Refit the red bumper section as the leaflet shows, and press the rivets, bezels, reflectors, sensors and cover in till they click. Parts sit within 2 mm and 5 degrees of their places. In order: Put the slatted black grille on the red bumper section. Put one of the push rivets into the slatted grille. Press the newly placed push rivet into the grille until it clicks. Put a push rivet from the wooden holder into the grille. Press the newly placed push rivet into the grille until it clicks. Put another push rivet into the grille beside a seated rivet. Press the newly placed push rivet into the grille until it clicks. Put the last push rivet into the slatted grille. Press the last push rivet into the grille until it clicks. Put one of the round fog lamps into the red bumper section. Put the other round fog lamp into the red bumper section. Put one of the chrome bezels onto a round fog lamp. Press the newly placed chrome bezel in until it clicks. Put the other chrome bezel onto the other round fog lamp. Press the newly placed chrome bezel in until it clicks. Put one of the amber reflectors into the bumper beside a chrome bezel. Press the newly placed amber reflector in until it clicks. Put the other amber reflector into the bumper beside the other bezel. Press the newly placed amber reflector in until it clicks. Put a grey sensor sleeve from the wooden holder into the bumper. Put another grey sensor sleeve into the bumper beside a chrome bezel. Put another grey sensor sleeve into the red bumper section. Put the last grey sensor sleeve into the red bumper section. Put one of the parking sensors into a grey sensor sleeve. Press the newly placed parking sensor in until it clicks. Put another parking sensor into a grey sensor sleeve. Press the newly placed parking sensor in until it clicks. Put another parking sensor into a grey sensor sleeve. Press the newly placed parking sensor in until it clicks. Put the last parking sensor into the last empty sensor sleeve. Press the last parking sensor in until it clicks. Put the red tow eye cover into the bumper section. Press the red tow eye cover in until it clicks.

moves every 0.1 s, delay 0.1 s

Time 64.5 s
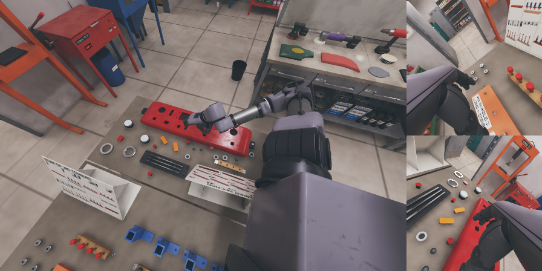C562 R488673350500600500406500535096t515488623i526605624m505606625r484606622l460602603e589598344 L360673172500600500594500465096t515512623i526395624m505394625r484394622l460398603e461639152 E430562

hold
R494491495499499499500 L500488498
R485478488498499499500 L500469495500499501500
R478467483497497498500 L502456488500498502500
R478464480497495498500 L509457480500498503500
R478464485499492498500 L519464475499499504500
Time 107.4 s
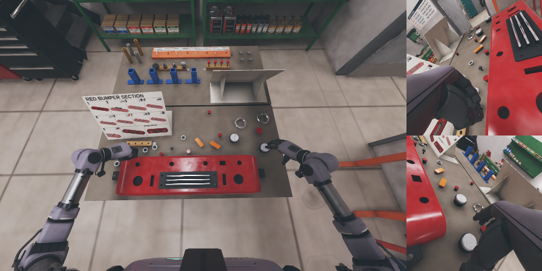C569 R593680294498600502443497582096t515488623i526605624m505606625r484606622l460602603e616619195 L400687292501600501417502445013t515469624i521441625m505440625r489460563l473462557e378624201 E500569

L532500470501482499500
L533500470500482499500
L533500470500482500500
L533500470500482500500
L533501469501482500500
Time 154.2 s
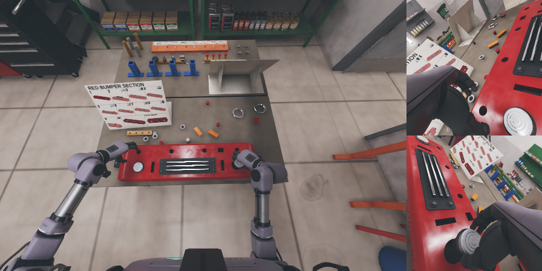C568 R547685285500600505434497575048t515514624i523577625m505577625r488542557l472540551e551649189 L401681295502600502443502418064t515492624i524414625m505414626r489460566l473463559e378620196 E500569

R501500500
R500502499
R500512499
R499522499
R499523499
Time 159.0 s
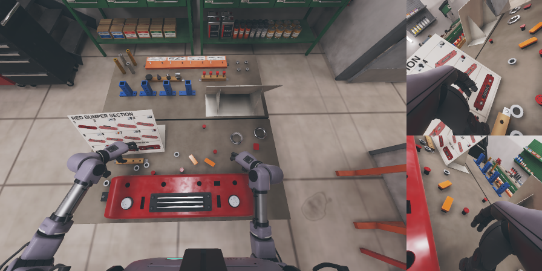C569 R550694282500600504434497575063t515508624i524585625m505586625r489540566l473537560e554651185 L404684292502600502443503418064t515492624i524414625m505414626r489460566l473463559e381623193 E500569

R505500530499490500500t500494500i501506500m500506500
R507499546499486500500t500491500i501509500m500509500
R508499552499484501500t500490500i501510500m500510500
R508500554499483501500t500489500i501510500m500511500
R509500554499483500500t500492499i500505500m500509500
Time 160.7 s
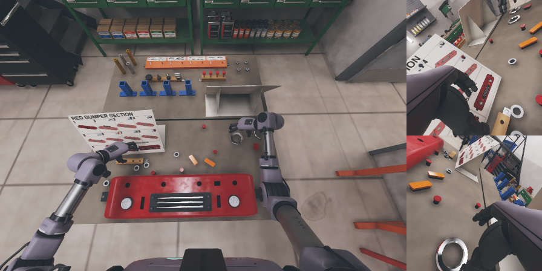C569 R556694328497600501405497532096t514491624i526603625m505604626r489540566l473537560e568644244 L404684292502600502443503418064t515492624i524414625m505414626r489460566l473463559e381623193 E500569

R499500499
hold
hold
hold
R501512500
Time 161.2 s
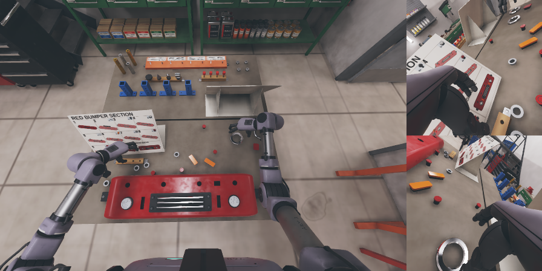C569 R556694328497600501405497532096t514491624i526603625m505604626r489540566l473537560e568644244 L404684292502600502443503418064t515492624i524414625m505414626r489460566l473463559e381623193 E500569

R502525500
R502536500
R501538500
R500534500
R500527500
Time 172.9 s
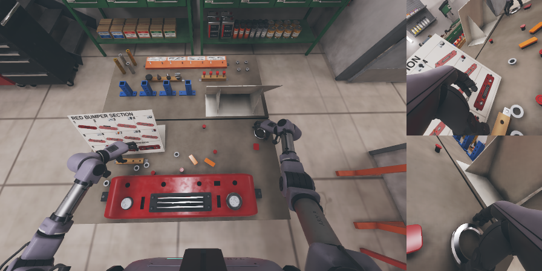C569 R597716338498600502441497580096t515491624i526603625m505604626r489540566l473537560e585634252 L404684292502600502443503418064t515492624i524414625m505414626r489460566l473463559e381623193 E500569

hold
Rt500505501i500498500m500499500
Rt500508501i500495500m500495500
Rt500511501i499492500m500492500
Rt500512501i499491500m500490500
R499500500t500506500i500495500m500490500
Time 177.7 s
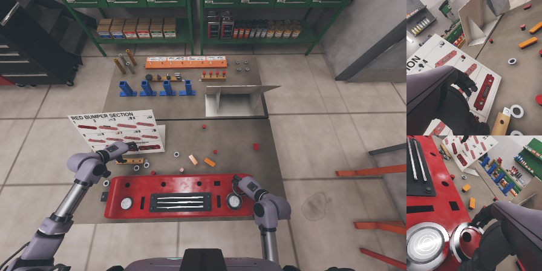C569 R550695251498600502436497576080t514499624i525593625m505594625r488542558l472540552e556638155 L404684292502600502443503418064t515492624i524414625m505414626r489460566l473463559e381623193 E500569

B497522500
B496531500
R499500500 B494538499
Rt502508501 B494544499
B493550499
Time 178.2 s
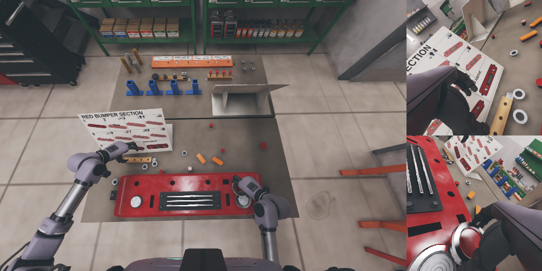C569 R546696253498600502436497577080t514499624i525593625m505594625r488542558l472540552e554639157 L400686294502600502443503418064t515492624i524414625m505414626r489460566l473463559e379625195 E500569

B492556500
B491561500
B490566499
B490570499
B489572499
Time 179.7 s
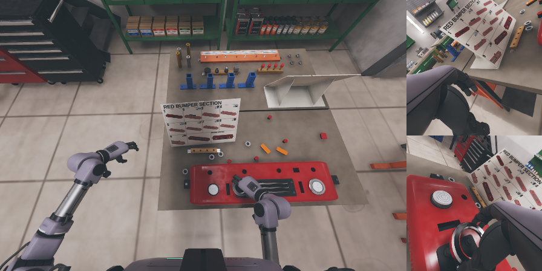C569 R546696256498600502435497576080t514498625i525593625m505594625r488542558l472540552e556639160 L400685296502600502443503418064t515492624i524414625m505414626r489460566l473463559e381624197 E500569

Rt502508501 B493547500
B494541500
B495535500
B496528500
B497519500
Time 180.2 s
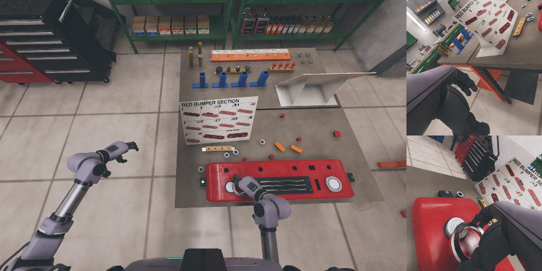C569 R546696252498600502435497576080t515498625i525593625m505594625r488542558l472540552e554639156 L399685292502600502443503418064t515492624i524414625m505414626r489460566l473463559e378624193 E500569

B498511499
hold
Rt499508501
hold
hold
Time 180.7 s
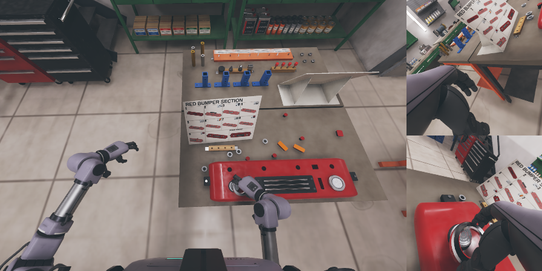C569 R547694250498600502435497576080t515498625i525593625m505594625r488542558l472540552e553637154 L401684291502600502443503418064t515492624i524414625m505414626r489460566l473463559e378622191 E500569

hold
R496500501500496500500
R492499501500492500500
R489499502500490500500
R488500502500489500500
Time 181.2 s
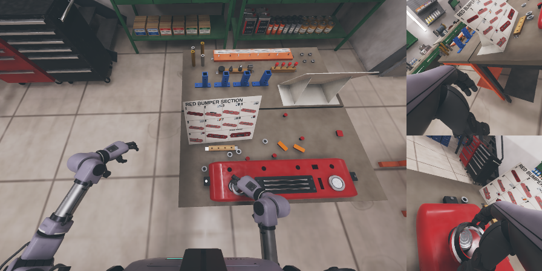C569 R545694251498600502430497571080t514498625i525593625m505594625r488542558l472540552e552638155 L401684291502600502443503418064t515492624i524414625m505414626r489460566l473463559e378622191 E500569

R489500502500490500500t502508501
R492500501500492500500
R495500500
hold
hold
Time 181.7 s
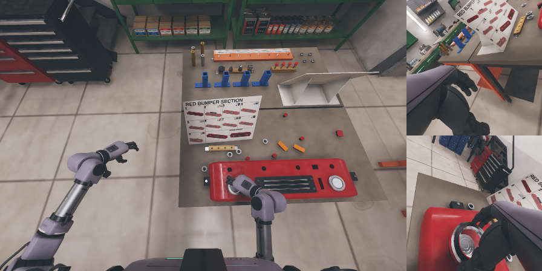C569 R541694251498600502421497562080t515498625i525593625m505594625r488542558l472540552e548640159 L401684291502600502443503418064t515492624i524414625m505414626r489460566l473463559e378622191 E500569

hold
hold
Rt499508501
R501500501
hold
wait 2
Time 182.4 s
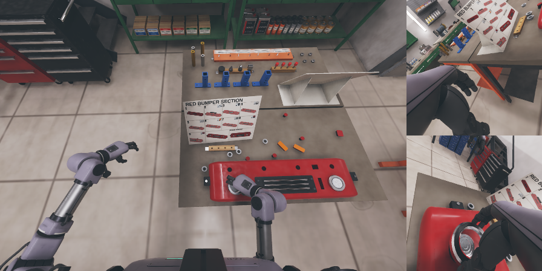C569 R541694251498600502421497562080t514498625i525593625m505594625r488542558l472540552e548640159 L401684291502600502443503418064t515492624i524414625m505414626r489460566l473463559e378622191 E500569

R500507500
R500514499
R500516499t502508501
R500513499
R500511500
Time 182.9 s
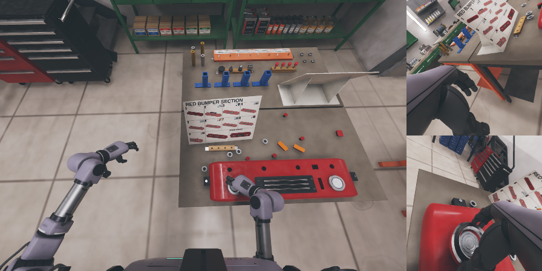C569 R541699251498600502421497562080t515498625i525593625m505594625r488542558l472540552e549641159 L401684291502600502443503418064t515492624i524414625m505414626r489460566l473463559e378622191 E500569

R500510500t500506501i500497501m500498500
Rt500502500i500499500m500499500
Rt500499500i500500499m500501500
R500499500t500499500i500501500
Rt500499500m500501500
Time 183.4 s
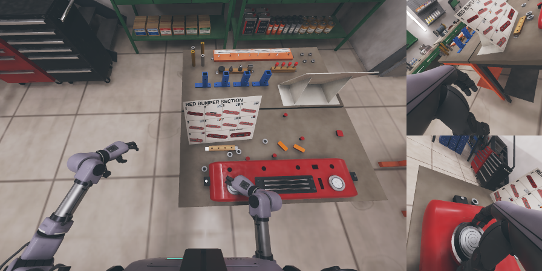C569 R541702251498600502421497562083t515497625i525594625m505595625r488542558l472540552e550641160 L401684291502600502443503418064t515492624i524414625m505414626r489460566l473463559e378622191 E500569

R500499500t500499500i500501500m500501500
R500498500t500497500i500503500m500503500
R499491500t500496500i501506500m500505500r500499502l500499502
R499485500t500502500i500496500m500498500r500498509l501498507
R499488500t500507500i499490500m500493500
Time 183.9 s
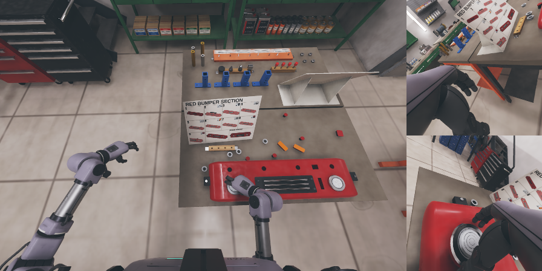C569 R541700251498600502421497562091t515493624i525600625m505599626r488541559l473539554e549641160 L401684291502600502443503418064t515492624i524414625m505414626r489460566l473463559e378622191 E500569

R500494500t500510500i499488500m500489500
R500499500499500500500t500510500i499490500m500489500
Rt500510500i499494500m500489500
Rt500510500i500495500m500495500
Rt500502500i500497500m500496500
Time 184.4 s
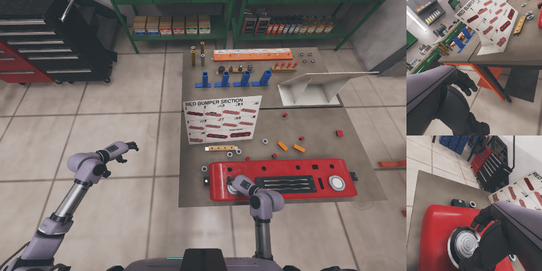C569 R541697251498600501421498562059t515509625i524583625m505583626r489540566l473538559e548641160 L401684291502600502443503418064t515492624i524414625m505414626r489460566l473463559e378622191 E500569

Rt500502500
Rr500500499
R500502500t501506499i500497500m500497499r500500497l500500498
R500505500t500501500i500499500m500500499r500500499l500499500
R500510500t500501500m500501500r500500501l500500501
R500512500t500499500i500501500
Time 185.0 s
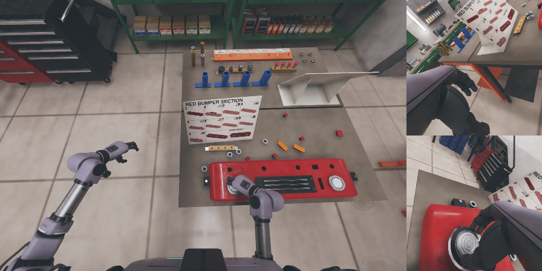C569 R541698251498600501421498562050t515514624i523579625m505579625r489540564l473538558e548641160 L401684291502600502443503418064t515492624i524414625m505414626r489460566l473463559e378622191 E500569

R500510500
hold
R500509498t498500500
hold
R500507498t497500500
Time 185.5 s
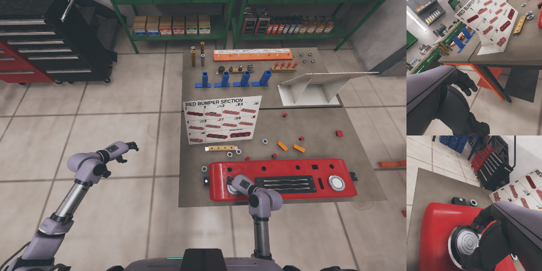C569 R545697253499600501422499562052t517513624i523580625m505580625r489540566l473538560e551639162 L405682293502600502443503418064t515492624i524414625m505414626r489460566l473463559e382620193 E500569

R501496500501499501500t497500501
R505484503t497498501i500503500m500502500
R519481514501501501500t499494500i501506500m500505500
R533487524500503501500t501492500i501508500m500508500
R543494531500504500500t501490500i501509500m500510500
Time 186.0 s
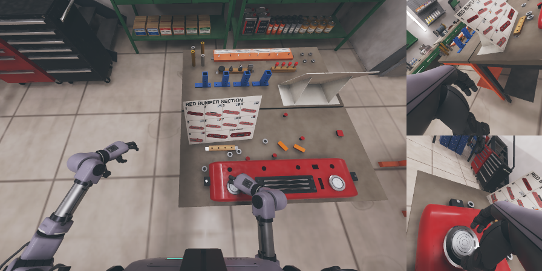C569 R544695253498600501421498562057t514511624i524583625m505583625r489540566l473538560e555642161 L400683291502600502443503418064t515492624i524414625m505414626r489460566l473463559e378622191 E500569

R544498532500504500500t501491500i501508500m500509500
R544500532501504500500
R544500532501504500500m500502500
R544500531501503500500
R543500532501503500500
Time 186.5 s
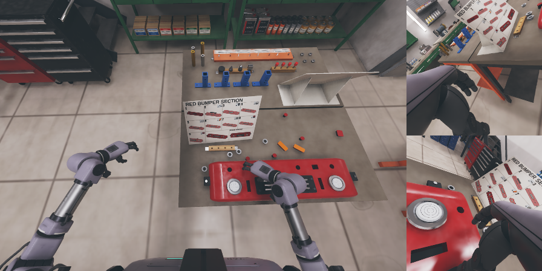C569 R566693269498600501426498567080t515500624i525594625m505594625r489540566l473538560e592639174 L401684291502600502443503418064t515492624i524414625m505414625r489460566l473463559e378622191 E500569

R544500532500504500500
R542500531500504500500
R542500531500504500500
R543500531501504500500
R543500531501504500500
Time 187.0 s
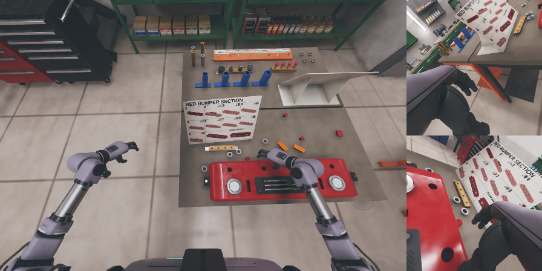C569 R588693286498600501430498572080t515499624i525594625m505594625r489540566l473538560e611631190 L401684291502600502443503418064t515492624i524414625m505414626r489460566l473463559e378622191 E500569

R543500531500503499500
R543500531500503499500
R542500531500504499500
R542501530500504499500
R540501529500503500500
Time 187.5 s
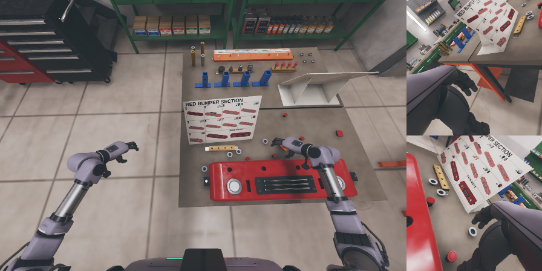C569 R610694302498600501435497576080t515499624i525594625m505594625r489540566l473538560e615629207 L401684291502600502443503418064t515492624i524414625m505414626r489460566l473463559e378622191 E500569

R532500523500503500500
R524500517
R512501508
hold
R500500500
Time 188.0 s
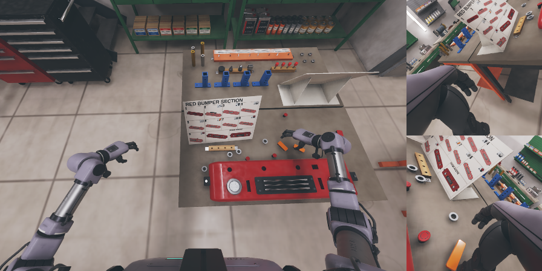C569 R625694313497600501438497578080t515499624i525594625m505594625r489540566l473538560e613628222 L401684291502600502443503418064t515492624i524414625m505414626r489460566l473463559e378622191 E500569

R500500500
R500502501
R500511501501501499500
R500521501
R501531501
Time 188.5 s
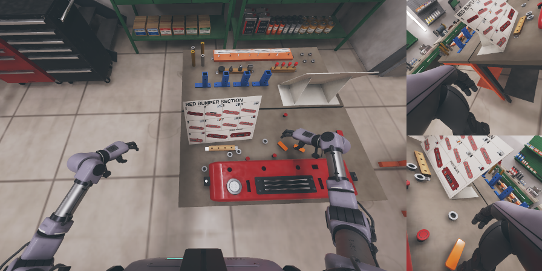C569 R625695313498600502438497579080t515499624i525594625m505594625r489540566l473538560e612629223 L401684291502600502443503418064t515492624i524414625m505414626r489460566l473463559e378622191 E500569

R501534501
R500530500500500499500
R500523500
R500517500
R500512500
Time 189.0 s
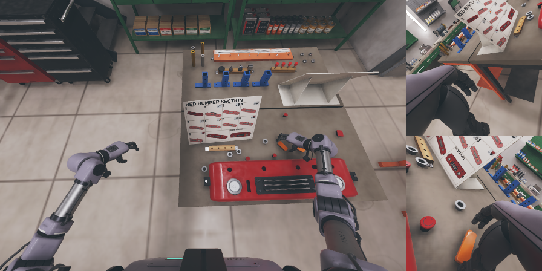C569 R625710313499600502439497579080t515499624i525594625m505594625r489540566l473538560e605631231 L401684291502600502443503418064t515492624i524414625m505414625r489460566l473463559e378622191 E500569

R500507500
R501502500
hold
Rt500502500i500498500m500498500
Rt500506500i499494500m500495500
Rt500509500i499491500m500492500
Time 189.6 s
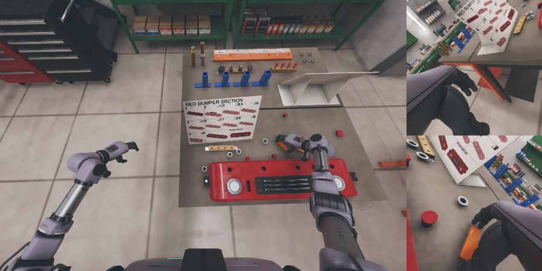C569 R625713313499600502439498579079t515500624i525594625m505594625r489540566l473538560e604631234 L401684291502600502443503418064t515492624i524414625m505414626r489460566l473463559e378622191 E500569

Rt500510500i499490500m500490500
Rt500505500i500495500m500494500
Rt500501500i500499500m500500499
Rt500507500i500498500m500499500r500500499l500500499
Rt501509500i500497500m500498500r500500497l500500497
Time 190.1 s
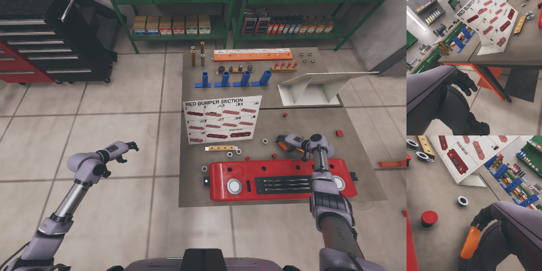C569 R625713313499600502439498579065t515505624i524586625m505586625r489540566l473538560e604631234 L401684291502600502443503418064t515492624i524414625m505414625r489460566l473463559e378622191 E500569

Ri500496500m500496500
Ri500495500r500500497l500500497
R500499500r500500497
R500493500t500508500r500500497l500500498
R500486500
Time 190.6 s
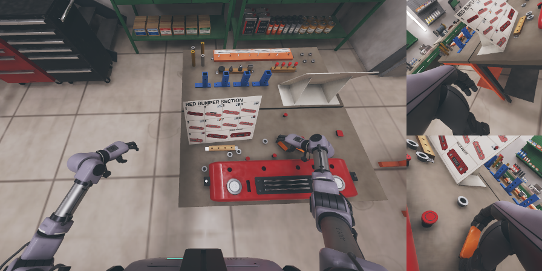C569 R625713313499600502439498579064t515507624i524586625m505586625r489540562l473538556e604631234 L401684291502600502443503418064t515492624i524414625m505414626r489460566l473463559e378622191 E500569

R500478500r500501498l500500498
R499471500
R499466500
R500464500t501508500r500501498l500501499
R500470500
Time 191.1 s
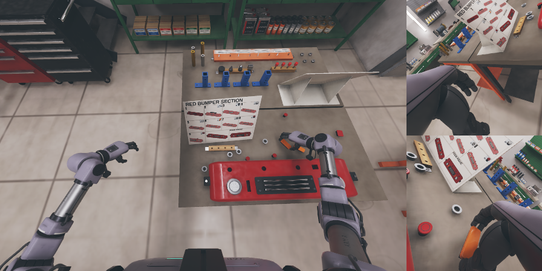C569 R625701313500600502439498579064t515507624i524586625m505586625r488541559l473538554e609630225 L401684291502600502443503418064t515492624i524414625m505414626r489460566l473463559e378622191 E500569

R500478500
R499489500
hold
R500500500
hold
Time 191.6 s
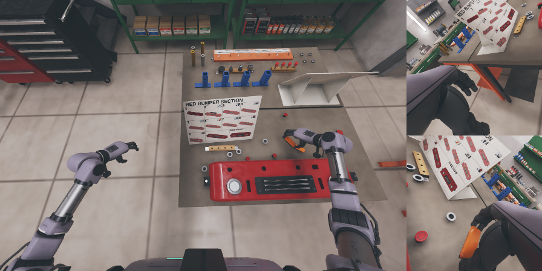C569 R625692313499600502439498579064t515507624i524586625m505586625r488542557l473539553e613628221 L401684291502600502443503418064t515492624i524414625m505414626r489460566l473463559e378622191 E500569

R499500499
R491500491500503500500
R481500481500506500500
R470501470500508500500
R464501466500510501500
R461501464500511501500
